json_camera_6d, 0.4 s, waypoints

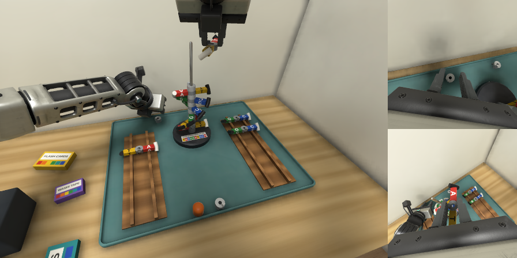R 40 -193 377, 9 15 98, 99 9 -11, 23. L -135 -69 636, 11 15 98, 98 12 -13, 34. Base. Head -12 42. Camera 429, 0 -75 -66
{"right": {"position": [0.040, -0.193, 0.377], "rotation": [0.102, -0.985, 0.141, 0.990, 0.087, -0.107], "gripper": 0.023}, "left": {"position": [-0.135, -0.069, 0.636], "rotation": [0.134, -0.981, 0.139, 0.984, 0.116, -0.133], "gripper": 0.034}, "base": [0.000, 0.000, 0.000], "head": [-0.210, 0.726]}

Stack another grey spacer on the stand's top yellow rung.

{"right": {"position": [-0.002, -0.208, 0.363], "rotation": [0.320, -0.943, 0.090, 0.906, 0.277, -0.319], "gripper": 0.000}, "left": {"position": [-0.136, -0.069, 0.636], "rotation": [0.134, -0.981, 0.139, 0.984, 0.116, -0.133], "gripper": 0.034}, "base": [0.000, 0.000, 0.000], "head": [-0.210, 0.726]}
